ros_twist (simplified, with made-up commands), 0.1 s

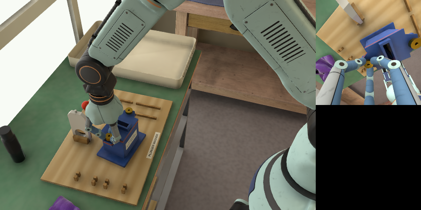R 443 178 124, 0 0 -100, -72 -69 0, 15, tips 0 -15 145, 14 6 144, -11 12 145. Base. Camera 4 525 814, 42 -55 -72, -79 -62 1

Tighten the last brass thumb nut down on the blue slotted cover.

twist: {linear: {x: 0.000, y: 0.000, z: 0.000}, angular: {x: 0.00, y: 0.00, z: -0.04}}
gripper: {position: 0.026}
thumb: {thumb_x: 0.000, thumb_y: 0.000, thumb_z: 0.000}
index: {index_x: 0.000, index_y: 0.000, index_z: 0.000}
middle: {middle_x: 0.000, middle_y: 0.000, middle_z: 0.000}
cmd_vel: {linear: {x: 0.000, y: 0.000}, angular: {z: 0.00}}
